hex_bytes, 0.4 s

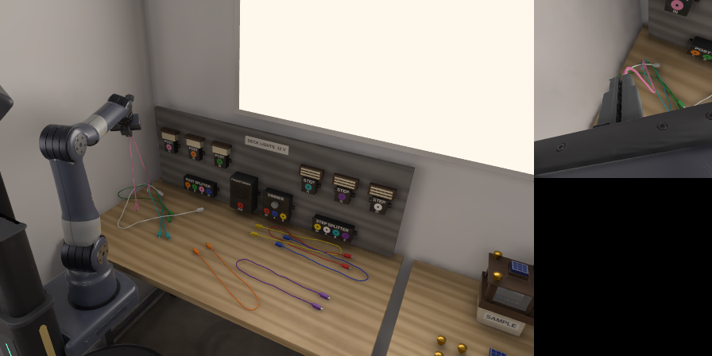R -522 648 1474, -14 74 65, 98 0 22, 2. Base. Camera 1037, 2 49 87, 100 -4 0

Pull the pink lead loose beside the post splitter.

7BD8008698047C77FEFF2800800800
